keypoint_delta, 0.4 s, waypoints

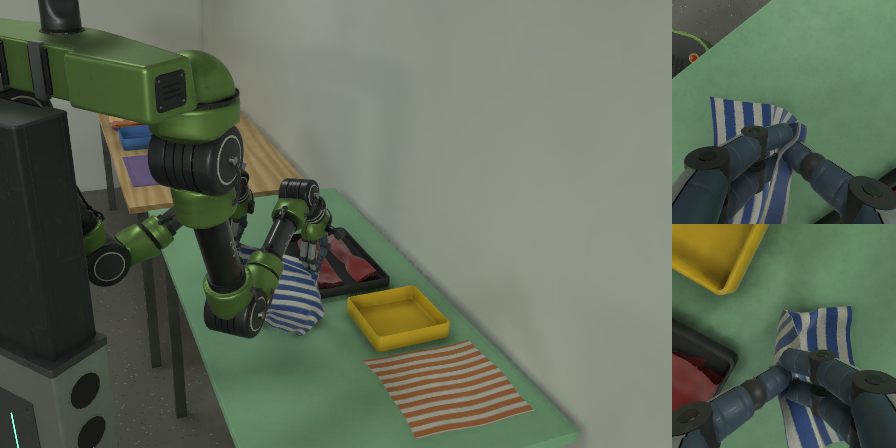R -23 859 1575, 2 100 3, -52 4 -85, 0, tips 0 -5 142, 12 7 145, -12 6 145. L -238 846 1667, -12 99 8, 34 -3 94, 0, tips 0 6 146, 12 -3 148, -12 -2 147. Base. Camera 1014, 1 43 90, 100 -3 0

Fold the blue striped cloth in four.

R512521528497501497498500496t500508496i500493497m500493497 L512521529498501495498500495t500481490i500516492m500512494 B500500500
